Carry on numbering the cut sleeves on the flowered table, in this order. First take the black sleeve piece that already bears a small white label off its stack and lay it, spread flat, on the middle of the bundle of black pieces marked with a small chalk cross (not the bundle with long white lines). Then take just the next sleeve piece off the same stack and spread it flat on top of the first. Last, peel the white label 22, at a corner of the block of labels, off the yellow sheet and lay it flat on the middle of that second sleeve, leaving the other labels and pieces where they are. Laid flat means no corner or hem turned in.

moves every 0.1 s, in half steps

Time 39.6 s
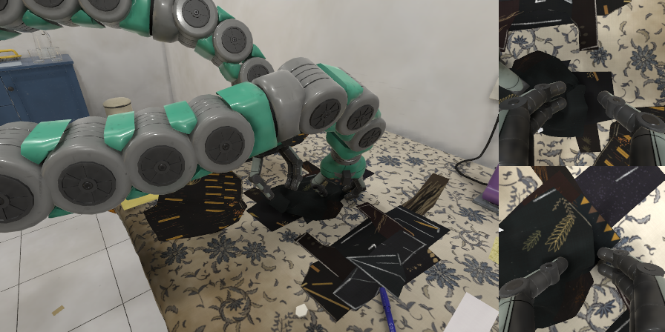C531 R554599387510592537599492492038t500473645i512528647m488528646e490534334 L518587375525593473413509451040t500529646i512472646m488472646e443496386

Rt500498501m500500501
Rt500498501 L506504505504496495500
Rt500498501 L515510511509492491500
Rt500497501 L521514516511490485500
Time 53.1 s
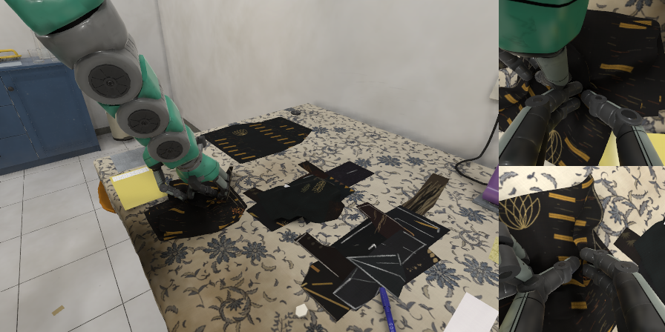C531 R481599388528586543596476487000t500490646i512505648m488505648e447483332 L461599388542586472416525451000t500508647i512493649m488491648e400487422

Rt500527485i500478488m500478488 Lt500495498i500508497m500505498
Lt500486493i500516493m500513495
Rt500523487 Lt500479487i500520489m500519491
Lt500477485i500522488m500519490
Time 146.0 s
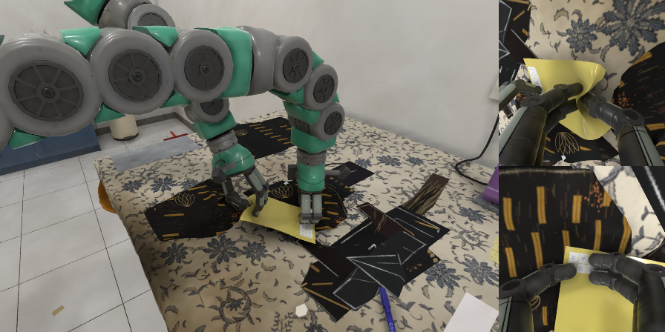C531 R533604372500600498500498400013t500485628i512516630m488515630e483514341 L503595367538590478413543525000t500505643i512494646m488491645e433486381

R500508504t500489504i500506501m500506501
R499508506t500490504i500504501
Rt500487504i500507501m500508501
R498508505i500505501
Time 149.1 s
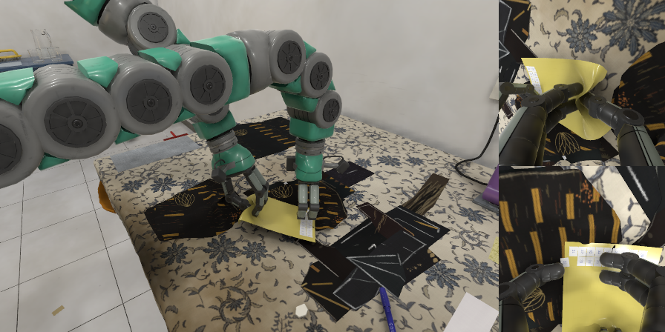C531 R532602372498599486491486401039t500471630i512528630m488528631e482520347 L503595367538590478413543525000t500505643i512494646m488491645e433486381

R501510498
hold
hold
hold
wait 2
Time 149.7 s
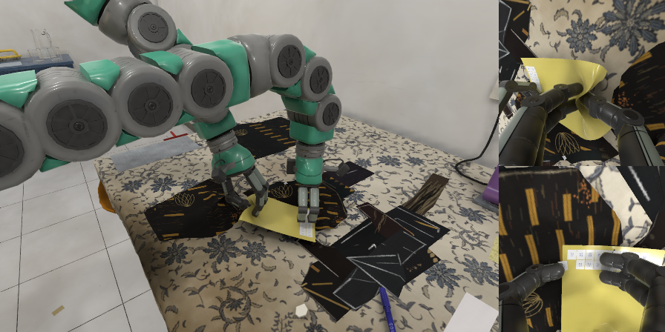C531 R532603372499599486490486401039t500471630i512528630m488528631e482521347 L503595367538590478413543525000t500505643i512494646m488491645e433486381

R501504503
R501506503
hold
Rt500499500
hold
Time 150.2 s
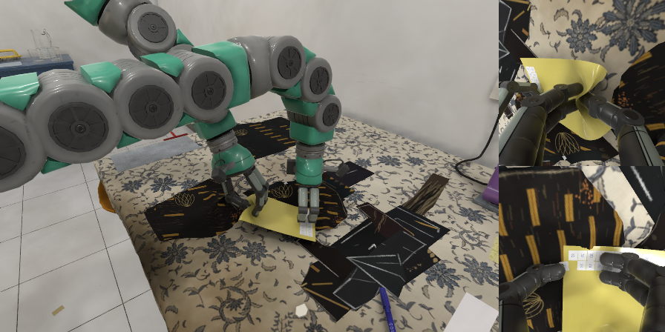C531 R533603372499599486491486401038t500472628i512528630m488528631e482522347 L503595367538590478413543525000t500505643i512494646m488491645e433486381

R500504500
Rt500498501
hold
Rt500498502
hold
Rt500498502
L499500493
Rt500497502 L495500487
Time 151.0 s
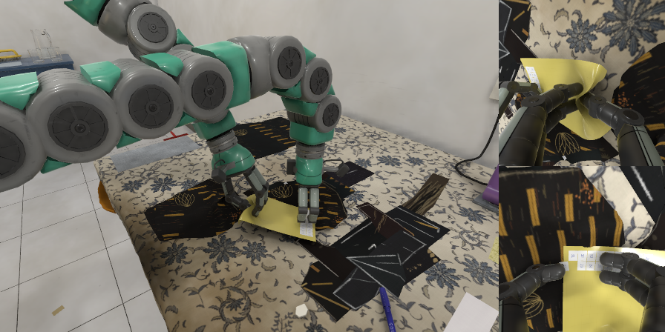C531 R533603372499599487491486401038t500472629i512528630m488528631e482522347 L503595366538590478413543525000t500505643i512494646m488491645e433486381

L494498484
Rt500497503 L494498484
L495498482
L497498483
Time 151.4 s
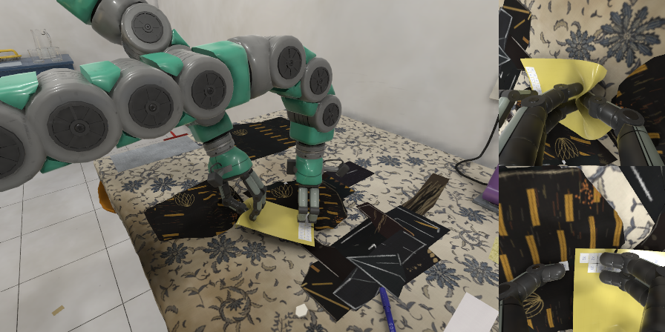C531 R533603372499599487491487401039t500472629i512528630m488528631e482521347 L501594363538590478413543525000t500505643i512494646m488491645e432485378

L498498490
hold
Rt500496502
hold
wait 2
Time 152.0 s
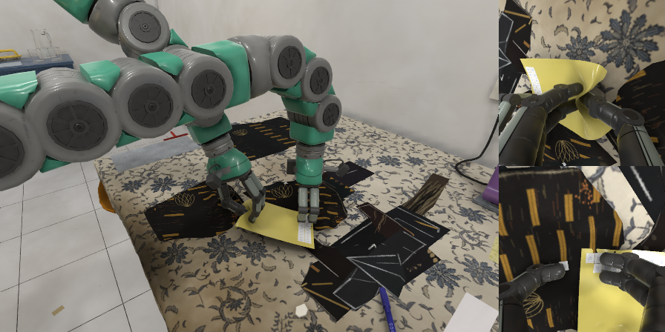C531 R533603372499599487491487401039t500472629i512528630m488528631e482521347 L501594362538590478413543525000t500505643i512494646m488491645e432485377

R500498500
R500492500t500496502
R500488500
R501486498500498500500t500499500
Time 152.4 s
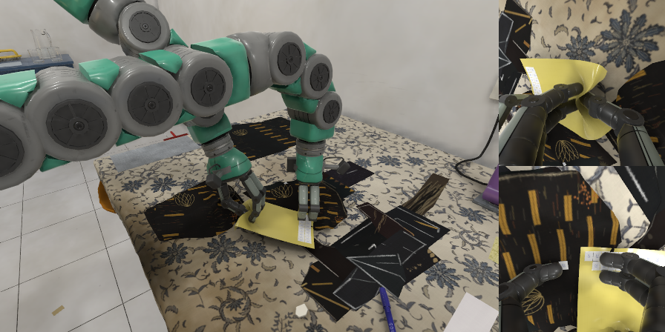C531 R533601372499599486491486401042t500468631i512528630m488528631e482521347 L501594362538590478413543525000t500505643i512494646m488491645e432485377

R501482498502496496500t500502499
R502480496506494492500t500503498
R501470492510490487500
R504462486511488485500
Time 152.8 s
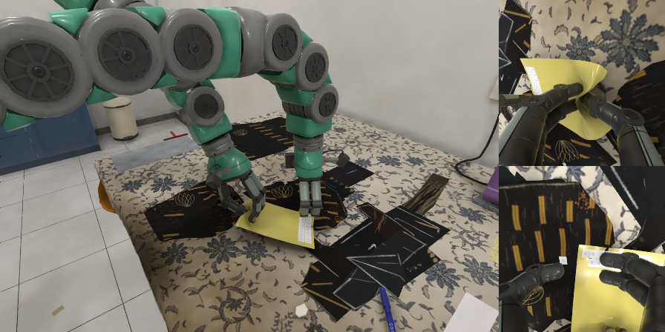C531 R533597371505599491495491401040t500471630i512528630m488528631e479509344 L501594362538590478413543525000t500505643i512494646m488491645e432485377

R504462486509488484500
R502470490508490488500
R500484496505494494500
hold
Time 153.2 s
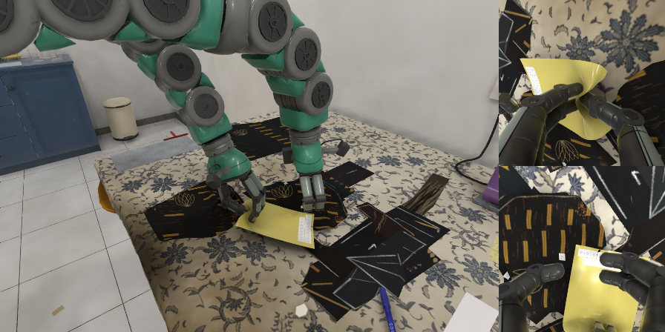C531 R534591369514599497501497400040t500471629i512528630m488528631e475496341 L501594362538590478413543525000t500505643i512494646m488491645e432485377

hold
hold
hold
hold
R499514502497506507500
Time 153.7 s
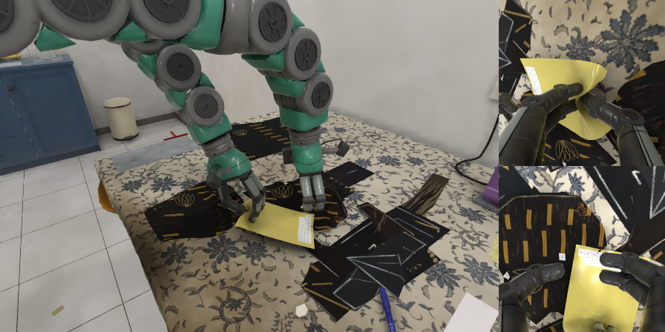C531 R534591369514599497501496400040t500471629i512528630m488528631e475497341 L501594362538590478413543525000t500505643i512494646m488491645e432485377

R498526504493510515500
R499530506492512518500
R499528506492512518500
R497528503494508513500
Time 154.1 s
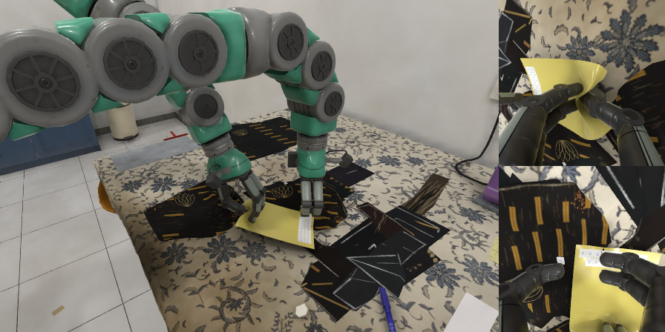C531 R533597370500600490493490401040t500471629i512528630m488528631e481510343 L501594362538590478413543525000t500505643i512494646m488491645e432485377

R496526500
R499522502
R499520502
R499514502
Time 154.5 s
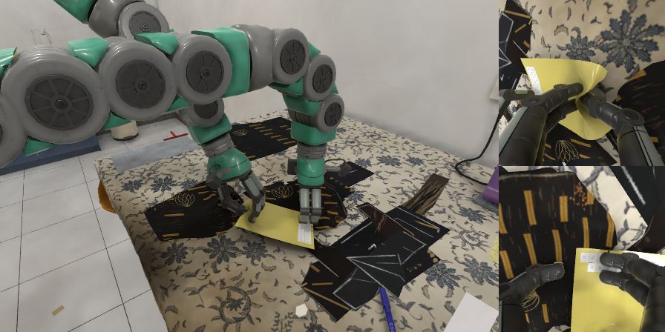C531 R533602370499599490493490401040t500471629i512528630m488528631e482516344 L501594362538590478413543525000t500505643i512494646m488491645e432485377

hold
hold
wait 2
R501502498
R501506498
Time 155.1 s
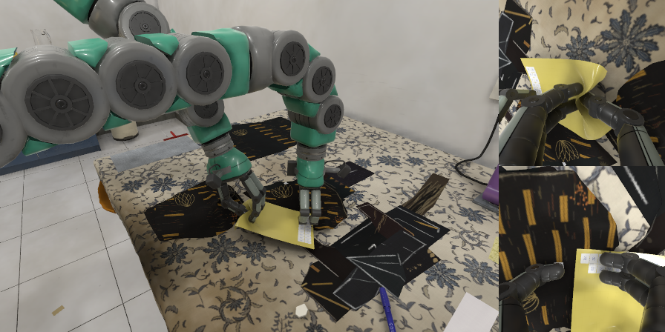C531 R533602370499600490493490401040t500471629i512528630m488528631e482516344 L501594362538590478413543525000t500505643i512494646m488491645e432485377

hold
hold
hold
R500502500
hold
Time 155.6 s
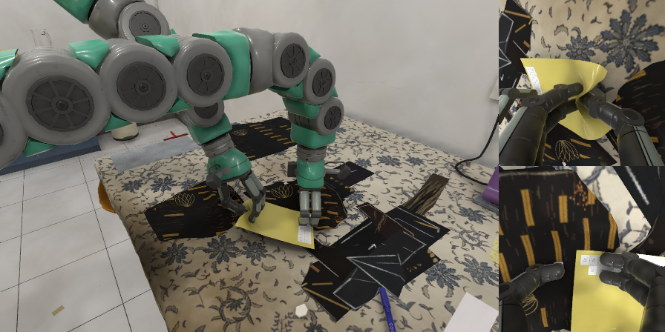C531 R533603370499600490493490401040t500471629i512528630m488528631e482516344 L501594362538590478413543525000t500505643i512494646m488491645e432485377

R500502500
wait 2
R500500500
R500492500
R500484500
R501480498
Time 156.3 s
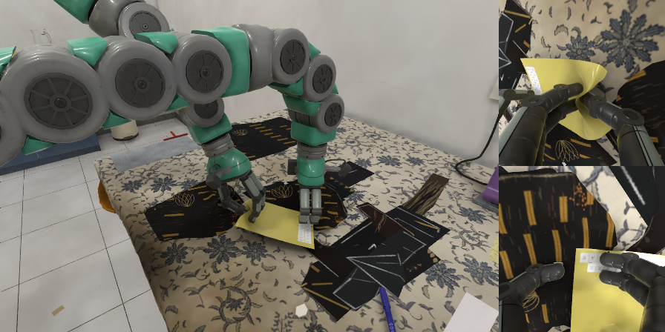C531 R533602370499600490493490401039t500471629i512528630m488528631e482515344 L501594362538590478413543525000t500505643i512494646m488491645e432485377

R502480496501498498500
R504476495503492493500
R506468492506484487500
R508456488507478484500
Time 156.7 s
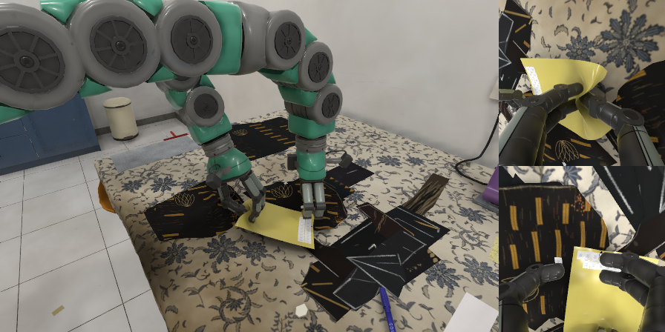C531 R534597369505600492498493400039t500471629i512528630m488528631e480507342 L501594362538590478413543525000t500505643i512494646m488491645e432485377

R507452484507478484500
R507456484505480485500
R506466487503484488500
R502484495503492493500
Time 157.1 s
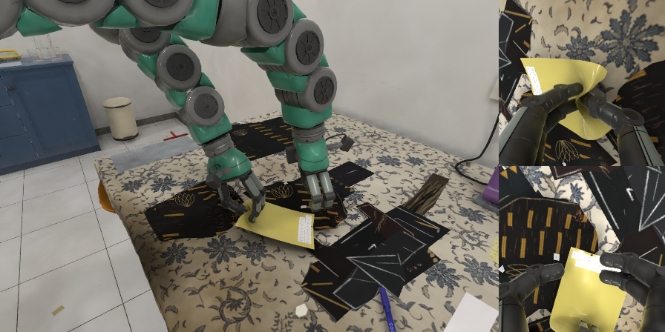C531 R535588366517599498513496401039t500471629i512528630m488528631e474493338 L501594362538590478413543525000t500505643i512494646m488491645e432485377

hold
R502496501
hold
hold
hold
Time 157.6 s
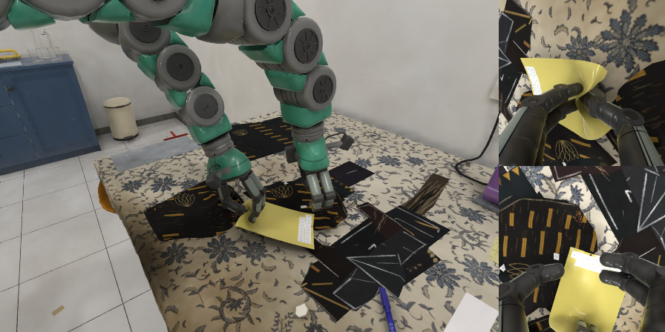C531 R535587366518598499513497401039t500471629i512528630m488528631e474492337 L501594362538590478413543525000t500505643i512494646m488491645e432485377

R502484481502492496500t500495502i500506502m500506502
R505466460505484494500t500491508i500511510m500511510
R507452440506476492500t500485515i500515515m500515515
R509442432507472490500t500482513i500517512m500517512 L497496501500498500500
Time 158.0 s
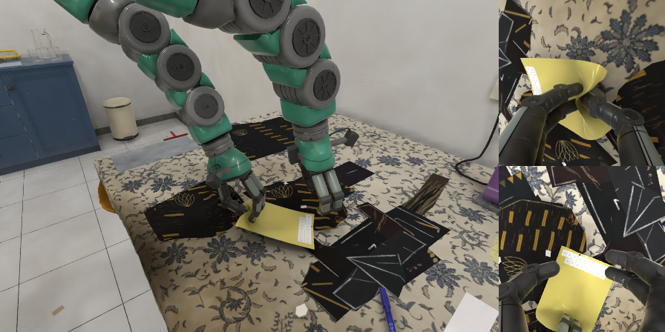C531 R537581359522597504524499403060t500462638i512539640m488539640e471483330 L501594362538590477413543525000t500505643i512494646m488491645e432485377

R502440427504472491500t500482508i500513506m500513506 L486480507500492496500
R499438425504472491500t500485502i500514502m500514502 L472462514500484491500
R488446429505470494500t500491500i500509501 L460452519500482491500
R481448434505468494500m500506500 L454454523501480492500
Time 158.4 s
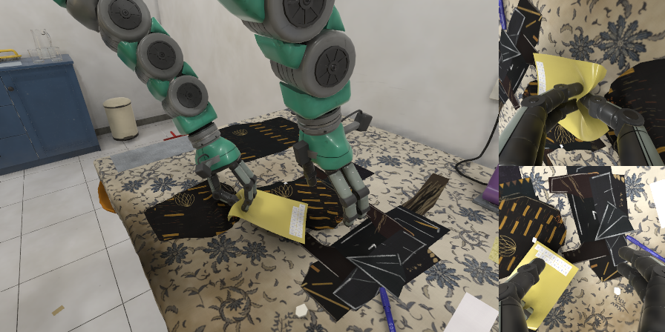C531 R537570345527595512541500409094t500443646i512555646m488555647e467469313 L497589364543588480413547518000t500505643i512494646m488491645e424478379

R472458437504468495500 L459460523501478494500
R466458439504468495500 L463474518501476498500
R462460439504466495500 L472482514502470501500
R461456436504466495500 L475488511501464503500
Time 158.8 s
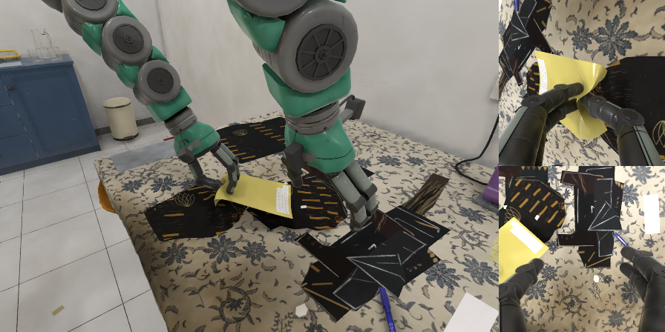C531 R529559331528593524564500424099t500441646i512558647m488558647e460460294 L489581368550586489414550501000t500505643i512494645m488491645e415470377

R460458434503468497500 L475492511500462504500
R463458437503468499500 L473492512500462504500
R470464449503474499500 L470490513501462503500
R478476461503480499500 L468488516501462503500
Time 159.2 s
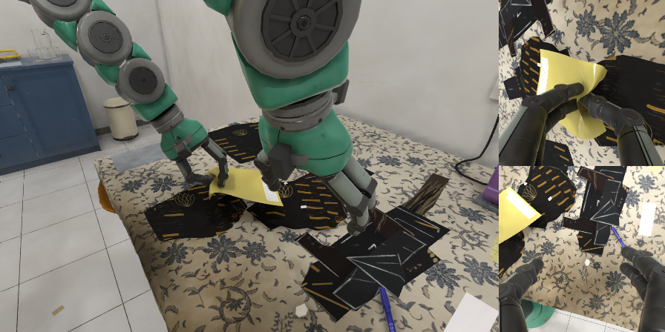C531 R521550318525591532580500440100t500441646i512558647m488558647e453454275 L483578371550587503416549477000t500505643i512494645m488491645e411468362

R486488478 L468488516500462504500
R495496491499496502500 L469490515500462504500
L469490515503462503500
L469490515500462504500
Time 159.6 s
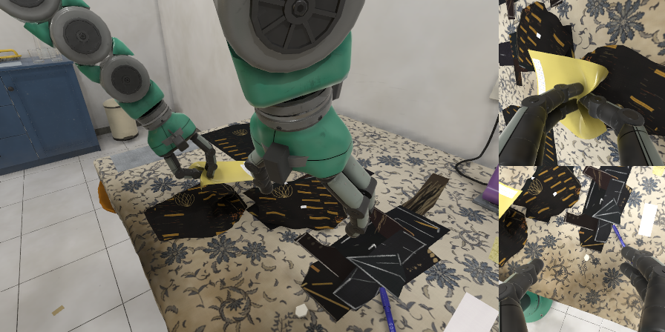C531 R519549316523591534583500444100t500441646i512558647m488558647e452454272 L476576375545588516424547455000t500505643i512494645m488491645e405469346

L468492516500462504500
L467496516500462504500
L468498516501464503500
L470498517499464502500e485524471
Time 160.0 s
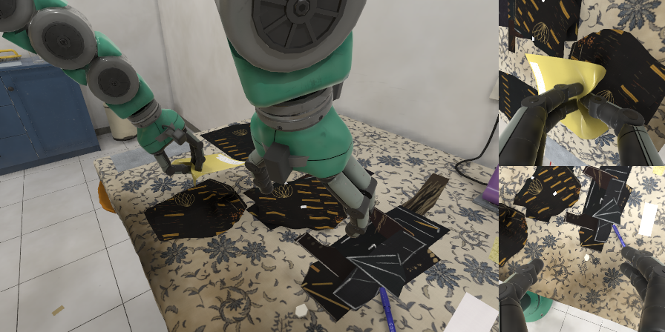C531 R519549316522591534583500444100t500441646i512558647m488558647e452454272 L469575379537589527439546436000t500505643i512494645m488491645e399476334

L471498515498462504500e492514483
L472498518498462504500e497508492
L472500518497462503500e501504498
L470502517495462502500e505500504
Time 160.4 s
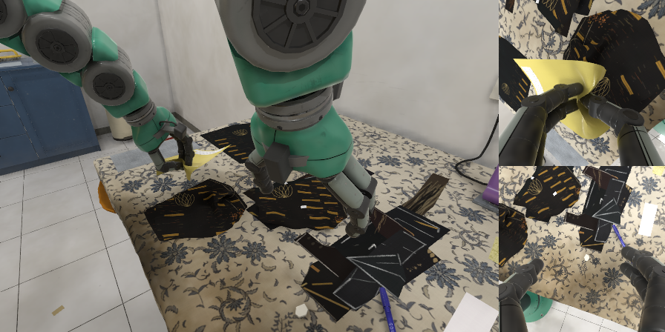C531 R519549316523591534583500444100t500441646i512558647m488558647e452454272 L463575383527590535458543420000t500505643i512494645m488491645e398478332

L472504518495464502500e507498510
L474506519495464502500e509496513
L472508518493462501500e512494517
L472508518494462499500e514494517
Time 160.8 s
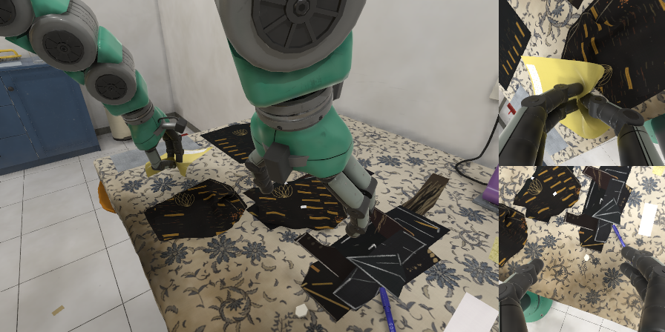C531 R519549316523591534583500444100t500441646i512558647m488558647e452454272 L456576387516591537481540410000t500505643i512494645m488492645e399477334

L474510519496464500500e515494520
L474512519495464502500e516496523
L474512519495462502500e516502523
L472512518495462502500
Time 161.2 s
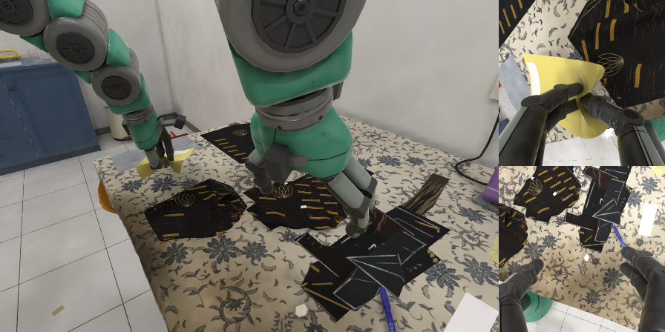C531 R519549316523591534583500444100t500441646i512558647m488558647e452454272 L450578391506593537506536407000t500505643i512494645m488492645e402476339

L472512518495464502500
L474512519493464501500e517494534
L477512516493464501500e519492535
L481510513495464502500
